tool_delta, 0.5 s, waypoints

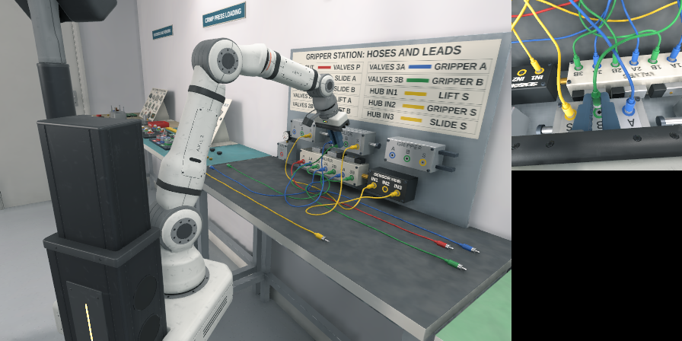R 291 225 1062, 41 87 28, -57 0 82, 11. Base. Camera 408, 1 30 95, 100 -2 0

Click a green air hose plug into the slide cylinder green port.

R489502505500500500489
